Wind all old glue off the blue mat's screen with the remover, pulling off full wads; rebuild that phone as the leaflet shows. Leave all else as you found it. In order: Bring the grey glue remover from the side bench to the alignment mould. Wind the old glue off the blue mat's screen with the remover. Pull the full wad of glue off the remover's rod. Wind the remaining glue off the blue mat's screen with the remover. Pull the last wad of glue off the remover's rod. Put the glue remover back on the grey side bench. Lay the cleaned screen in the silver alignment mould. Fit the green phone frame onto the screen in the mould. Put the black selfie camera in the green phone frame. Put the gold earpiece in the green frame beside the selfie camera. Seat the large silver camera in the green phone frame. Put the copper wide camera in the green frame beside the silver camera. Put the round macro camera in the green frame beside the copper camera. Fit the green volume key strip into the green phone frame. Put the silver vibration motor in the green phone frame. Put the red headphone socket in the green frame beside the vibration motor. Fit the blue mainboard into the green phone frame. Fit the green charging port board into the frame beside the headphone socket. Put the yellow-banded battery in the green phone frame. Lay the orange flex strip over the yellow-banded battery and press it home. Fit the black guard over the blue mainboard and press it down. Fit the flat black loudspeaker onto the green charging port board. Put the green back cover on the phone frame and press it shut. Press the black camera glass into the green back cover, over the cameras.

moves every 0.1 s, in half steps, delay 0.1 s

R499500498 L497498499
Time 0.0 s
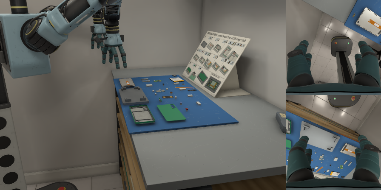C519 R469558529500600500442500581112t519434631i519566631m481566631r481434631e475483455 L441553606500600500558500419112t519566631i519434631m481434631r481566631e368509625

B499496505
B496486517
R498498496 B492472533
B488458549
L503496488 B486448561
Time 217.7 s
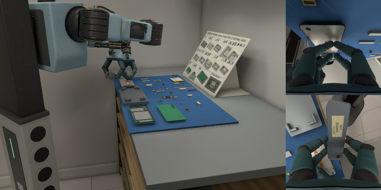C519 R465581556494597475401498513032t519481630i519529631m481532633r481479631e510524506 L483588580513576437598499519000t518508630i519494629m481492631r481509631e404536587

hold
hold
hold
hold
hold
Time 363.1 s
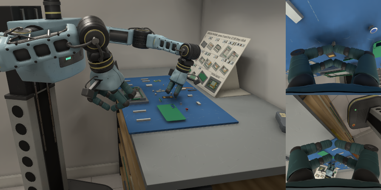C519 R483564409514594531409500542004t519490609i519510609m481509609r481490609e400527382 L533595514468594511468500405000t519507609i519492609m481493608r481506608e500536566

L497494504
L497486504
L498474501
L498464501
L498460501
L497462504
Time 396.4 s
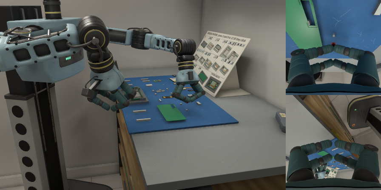C519 R483564409514594531409500542004t519490609i519510609m481509609r481490609e400527382 L546587472507594467598500520000t519507609i519493609m481493608r481506608e500535555

hold
hold
L476498511
L455498521
L421498535
L400498545
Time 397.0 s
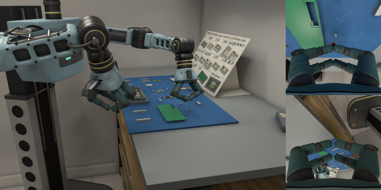C519 R483564409514594531409500542004t519490609i519510609m481509609r481490609e400527382 L544586473507594467598500520000t519507609i519493609m481493608r481506608e500535558

L381500552498502501500
L371500554e494500589
L367500556e490496582
L365500557
L365498557502502504500
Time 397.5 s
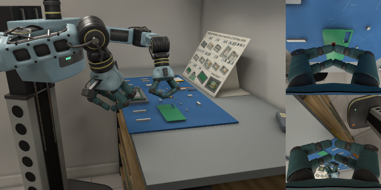C519 R483564409514594531409500542004t519490609i519510609m481509609r481490609e400527382 L521586482508594466598499520000t519507609i519493609m481493608r481506608e500535576

L367500556
L373502554
L382508549501502502500
L408520539
L439530526501502502500
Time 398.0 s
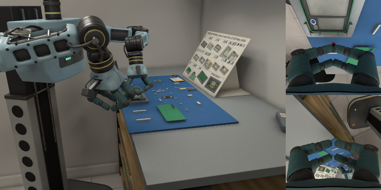C519 R483564409514594531409500542004t519490609i519510609m481509609r481490609e400527382 L495586493508594466598499519000t519507609i519493609m481493608r481506608e497535588

L467526515
hold
hold
hold
hold
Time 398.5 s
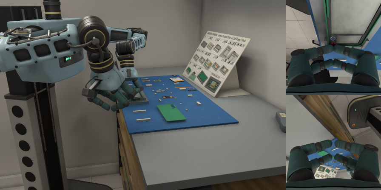C519 R483564409514594531409500542004t519490609i519510609m481509609r481490609e400527382 L488591497507594466598500519000t519507609i519493609m481493608r481506608e495538591

L498502501501504502500
L498506501
L498506501500504500500
L498504501
hold
hold
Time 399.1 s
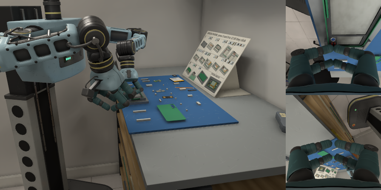C519 R483564409514594531409500542004t519490609i519510609m481509609r481490609e400527382 L488591496506594466599500517000t519507609i519493609m481493608r481506608e495538591

Li500503498m500502499r500498499
Lt500499500i500501500m500501500r500499500
Lt500501500i500499500m500499500r500501500
Lt500503500i500497500m500498500r500503500
Lr500503500
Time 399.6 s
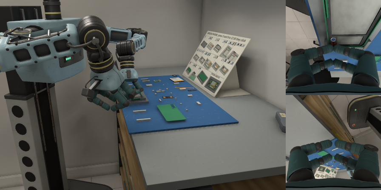C519 R483564409514594531409500542004t519490609i519510609m481509609r481490609e400527382 L488591496506594466599500517000t519508609i519492609m481492609r481507609e495538591

Li500498500
Lm500499500
Li500499500
L499498503
L499490503
L499480503e503482501
L498466501e504480498
L498460501r500501500e504478498
